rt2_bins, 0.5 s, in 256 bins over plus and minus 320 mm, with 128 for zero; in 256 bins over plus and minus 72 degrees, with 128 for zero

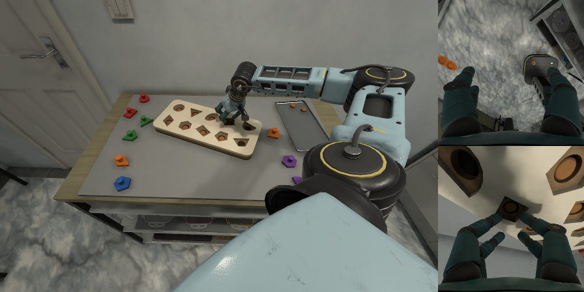R 484 -454 67, 36 -9 -93, 26 97 0, 27, tips 18 -22 131, 19 22 131, -19 19 130, -19 -19 130. L 382 421 246, 0 0 -100, 0 -100 0, 112, tips 19 66 131, 19 -66 131, -19 -66 131, -19 66 131. Base. Head -43 51. Camera 108 -52 546, 46 -43 -78, -68 -73 0

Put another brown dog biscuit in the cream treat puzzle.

0 111 93 133 128 128 100 187 128 128 128 128 128 128 128 129 128 128 127 128 128 128 128 128 128 128 0 128 128 128 128 128 128 128 128 128 128 128 128 128 128 128 128 128
